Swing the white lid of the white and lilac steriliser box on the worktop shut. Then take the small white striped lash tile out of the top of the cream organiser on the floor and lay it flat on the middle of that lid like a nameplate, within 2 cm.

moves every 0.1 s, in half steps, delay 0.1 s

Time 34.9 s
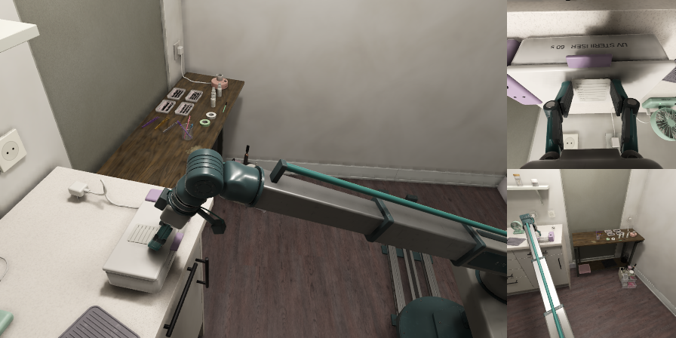C539 R465651370454589507485500401057e514610369

hold
hold
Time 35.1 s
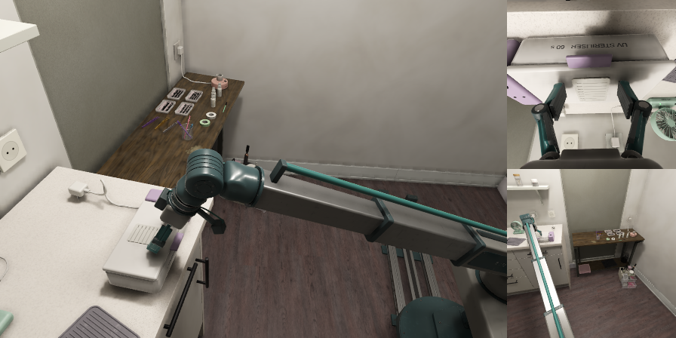C539 R465651370454589507485500401072e514610369

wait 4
R504494499
R511480498
R526460495500500500507
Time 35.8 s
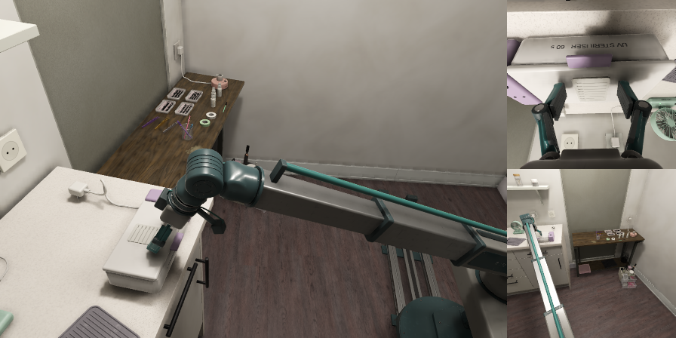C539 R465651370454589507485500401072e514609369

R542442493
R559430490500500500520
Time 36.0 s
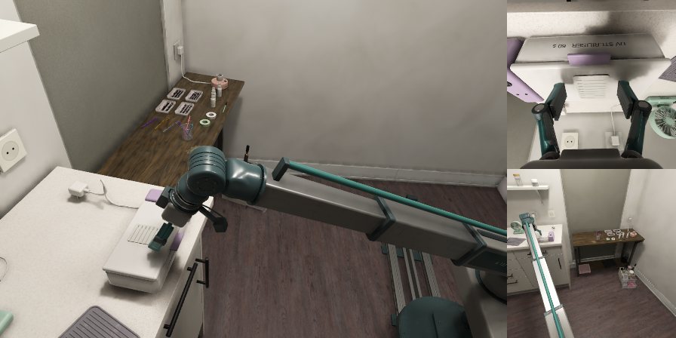C539 R467648369454589507485500401072e516607369

R572426489
R570434491500500500514
